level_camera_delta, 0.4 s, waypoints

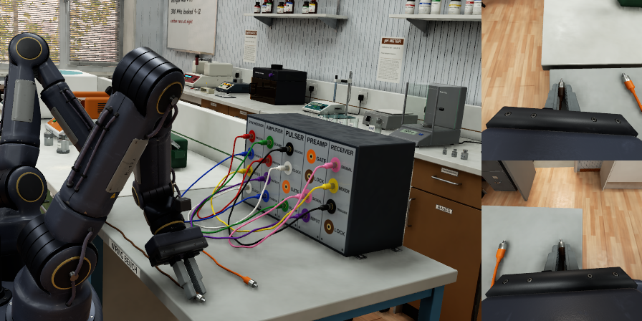R -55 481 983, 46 71 -53, -75 0 -66, 12. L -392 481 1498, -30 71 64, 91 0 42, 13. Base. Camera 496, 1 22 98, 100 -7 0

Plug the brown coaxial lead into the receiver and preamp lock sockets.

R498489505500500500488 L503491498500500500487 B501500500
